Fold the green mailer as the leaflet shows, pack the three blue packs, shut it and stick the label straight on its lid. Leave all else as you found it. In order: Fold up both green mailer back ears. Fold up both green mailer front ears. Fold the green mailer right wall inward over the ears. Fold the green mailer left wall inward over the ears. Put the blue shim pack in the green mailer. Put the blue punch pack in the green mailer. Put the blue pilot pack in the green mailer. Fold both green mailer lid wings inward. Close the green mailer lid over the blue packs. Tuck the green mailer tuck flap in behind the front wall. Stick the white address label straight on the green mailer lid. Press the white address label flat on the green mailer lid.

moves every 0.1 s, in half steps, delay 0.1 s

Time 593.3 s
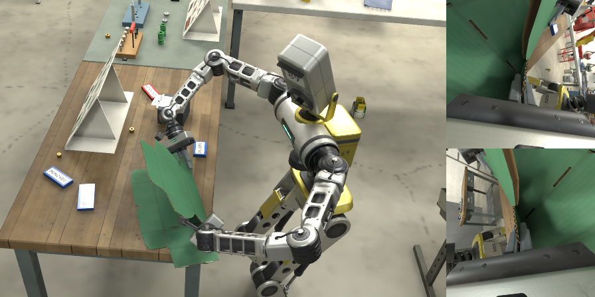C540 R489826609544557431428568511002e509762695 L506826545503557582557432546002e569769479

R497504498517506468500 L496504499502494465500
R497502498511502481500 L497502501501496477500
hold
hold
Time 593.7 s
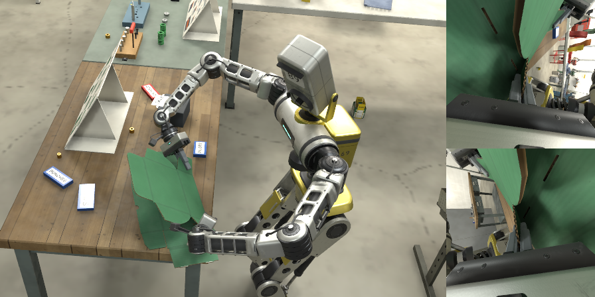C540 R488826609550556434439577519002e506762690 L506826545509556582543423547002e565768482

hold
R504500501494498513500 L502500501500502514500
R506498502486496527500 L504498501497506529500
R506496502485494533500 L506494502497506537500
R506496502485492533500 L506496502496506538500
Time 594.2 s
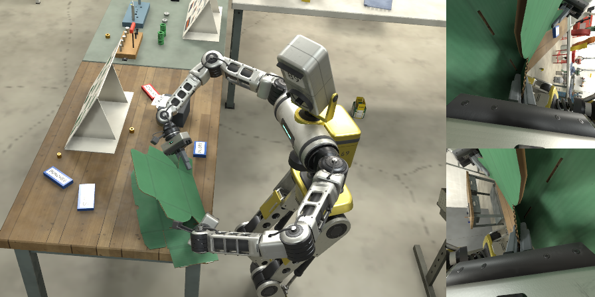C540 R489826609544558431429569513002e509762695 L506826545504558581555431547002e570768479

R506496502485492533500 L506496502496506538500
R506498502485492533500 L506496502494508537500
R506498502486492534500 L506498502494508537500e528498490
R506498502486492534500 L506498502494508537500
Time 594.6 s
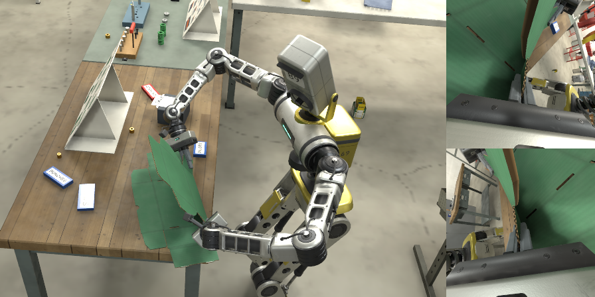C540 R490825609533559426413550502002e514762702 L508825545491560580574450545002e577769476

R506498502486492534500 L506498502494508537500
R506500502488492535500 L506498502492508536500
R506500502489492534500 L506500502492508536500
R506500502489492534500 L506500502492508536500
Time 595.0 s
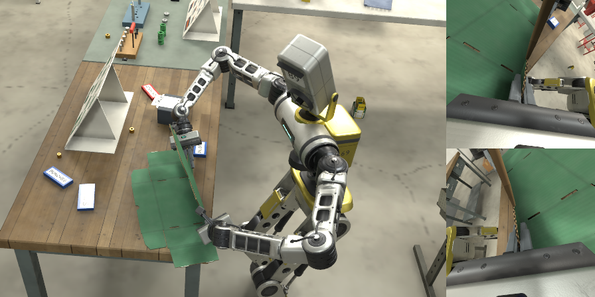C540 R491825610521559422403525493002e519764707 L509825546479559578587475542002e584769475

R506500502489490534500 L506500502491510535500
R506500502489488534500e513504516 L506500502491512535500
R504500501492482529500 L504500501492518529500
R501500498494474523500 L500500500493524522500
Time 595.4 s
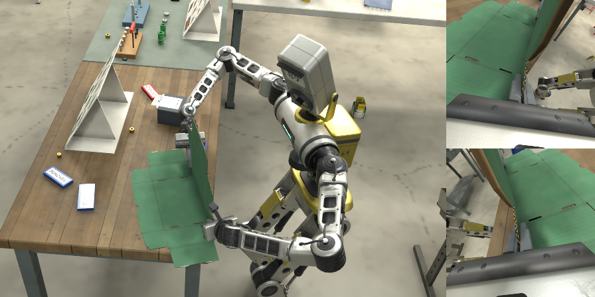C540 R493825610513557419401499484002e522765710 L510825546471557576594501535002e588771474

R498502499499468516500 L497502501493532514500
R497500498501466513500 L497500501493536510500e464500507
R497498498503464509500 L497500501493536507500
R497498498503462509500 L496500499494536505500
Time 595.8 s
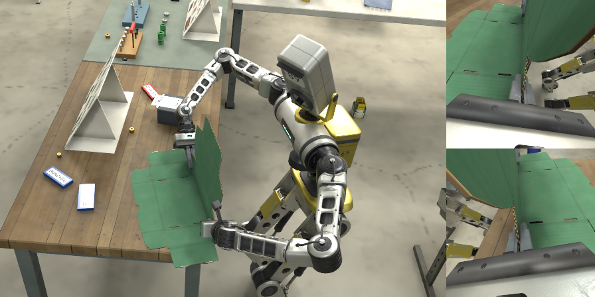C540 R493825610525558423409487461002e517767706 L510825546483558579598513512002e582771475

R497500498504462508500 L494500501492538504500
R497500498504464508500 L496500502491536506500
R498500496504464508500e468490459 L496498502491536506500
R498500496506464509500 L497500501491536503500
